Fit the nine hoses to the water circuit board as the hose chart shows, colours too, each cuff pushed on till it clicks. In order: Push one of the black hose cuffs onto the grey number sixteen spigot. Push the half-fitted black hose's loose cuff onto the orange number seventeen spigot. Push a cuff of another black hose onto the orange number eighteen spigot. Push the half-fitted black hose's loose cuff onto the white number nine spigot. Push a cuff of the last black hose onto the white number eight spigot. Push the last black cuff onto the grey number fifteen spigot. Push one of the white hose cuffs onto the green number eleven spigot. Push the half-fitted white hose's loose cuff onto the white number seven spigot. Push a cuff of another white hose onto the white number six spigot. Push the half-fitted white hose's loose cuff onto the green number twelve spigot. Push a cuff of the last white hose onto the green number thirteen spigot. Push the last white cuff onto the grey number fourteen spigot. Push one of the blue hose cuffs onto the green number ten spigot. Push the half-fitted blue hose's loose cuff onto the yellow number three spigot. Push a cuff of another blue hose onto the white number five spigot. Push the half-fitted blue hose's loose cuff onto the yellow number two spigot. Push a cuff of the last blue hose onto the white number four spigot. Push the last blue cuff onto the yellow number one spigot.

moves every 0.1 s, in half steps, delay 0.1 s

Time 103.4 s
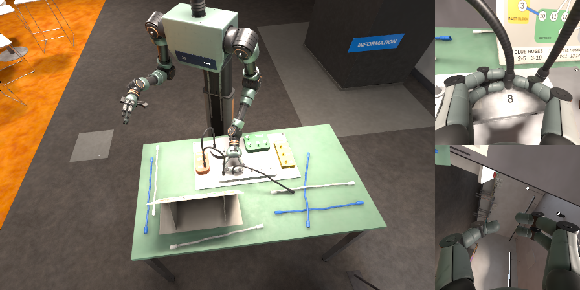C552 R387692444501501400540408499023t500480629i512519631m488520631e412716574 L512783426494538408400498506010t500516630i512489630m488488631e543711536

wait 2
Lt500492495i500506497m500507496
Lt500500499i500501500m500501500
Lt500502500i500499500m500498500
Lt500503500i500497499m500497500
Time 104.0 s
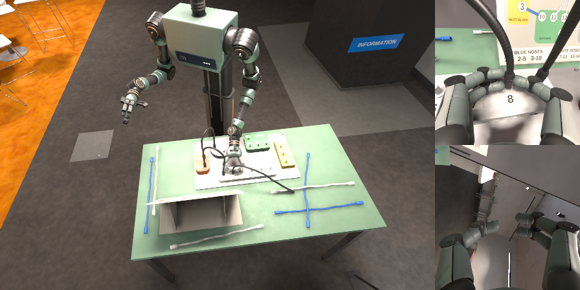C552 R387692444501501400540408499023t500480629i512519631m488520631e412716574 L512782426494538408400498506011t500517630i512488631m488488631e543711536

Lt500504500i500496499m500495500
Lt500505500i500493500m500493500
Lt500503500
Lt500501500
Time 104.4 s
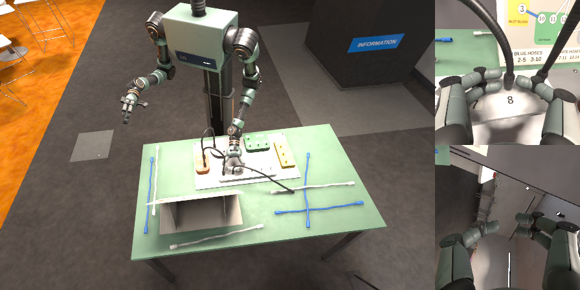C552 R387692445501501400540408499023t500480629i512519631m488520631e412716574 L512782425494537407400498506021t500522630i512483630m488483630e543711536

Lt500499500
Lm500497501
Lm500497501
Lt500499500
L502498507m500496501
L504492520
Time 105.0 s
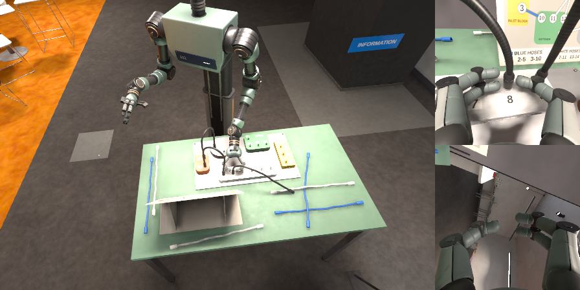C552 R387692445501501400540408499023t500480629i512519631m488520631e412716574 L512782426494538408400499506022t500521630i512481631m488482630e543711536

L506486535
L506480549m500501500
L510478548497494506500
L518478533496482516500
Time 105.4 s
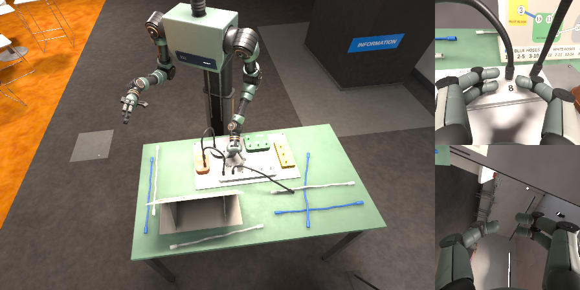C552 R387692445501501400540408499023t500480629i512519631m488520631e412716574 L513779433494538408400498505023t500521630i512481631m488479631e544708542

L525478512495474520500
L528482502495470523500
L531482496494470521500
L532484497492470523500
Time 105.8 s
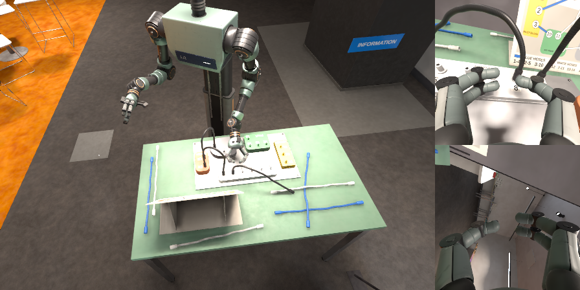C552 R387692445501501400540408499023t500480629i512519631m488520631e412716574 L519775436506535406402484488023t500520630i512481631m488480631e543706547

L532484497494470521500
L532484497494470521500
L531484496492470523500
L531486496491470522500
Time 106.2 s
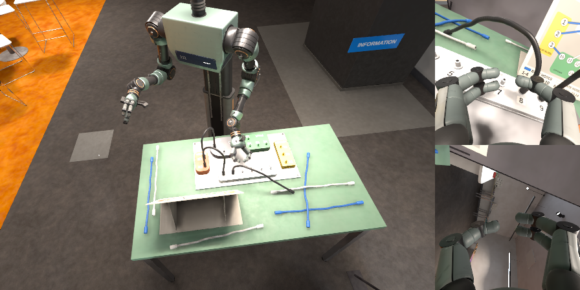C552 R387692445501501400540408499023t500480629i512519631m488520631e412716574 L526772435520533408410468469023t500520630i512481631m488480631e542706547

L531486496491468522500
L531488496492470520500
L530490497492470520500
L530490497491470522500
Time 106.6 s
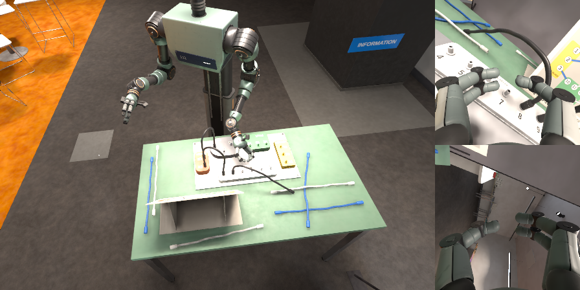C552 R387692445501501400540408499023t500480629i512519631m488520631e412716574 L532770434535532412425453454023t500520630i512481631m488480631e541707546

L530490497491470522500
L530490497491470522500
L527492498491470522500
L524494498491470522500
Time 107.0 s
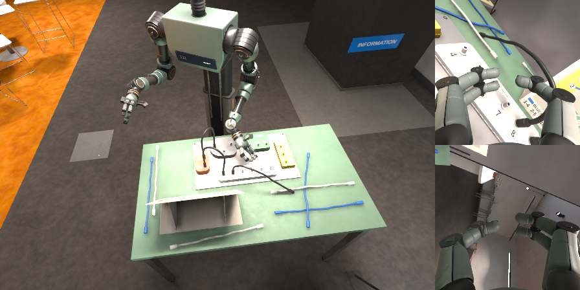C552 R387692445501501400540408499023t500480629i512519631m488520631e412716574 L539768434547533418444440443023t500520630i512481631m488480631e540708543

L522494496489470520500
L521494498489470520500
L521494498492470520500
L520494496491468522500
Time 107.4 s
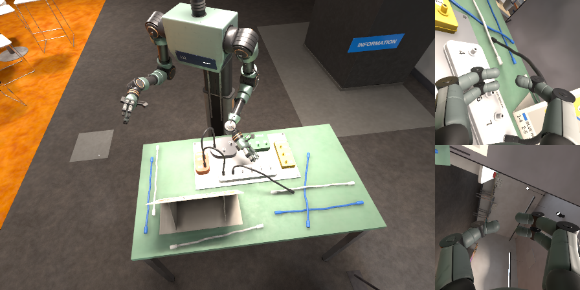C552 R387692445501501400540408499023t500480629i512519631m488520631e412716574 L543767433559536427467429438023t500520630i512481631m488480631e539710540

L517496496491470519500
L513498498492474517500
L510498498492478514500
L507496498495484512500
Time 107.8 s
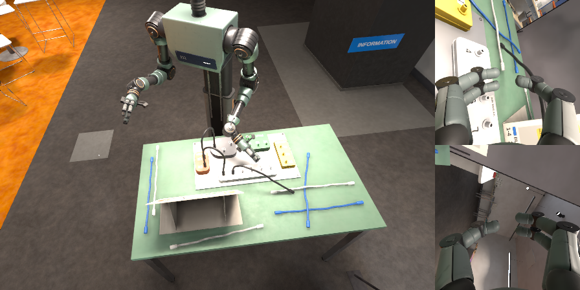C552 R387692445501501400540408499023t500480629i512519631m488520631e412716574 L547767433567540438489422438023t500520630i512481631m488480631e539712536

L506498500496490507500
hold
L501498501500498500500
hold
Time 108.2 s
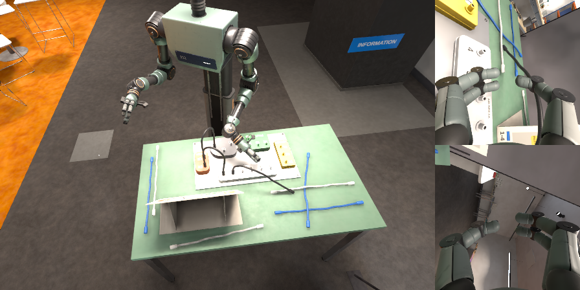C552 R387692445501501400540408499023t500480629i512519631m488520631e412716574 L547767432569542441496420440023t500520630i512481631m488480631e539713534

hold
B502503503
B507512512
B515525524
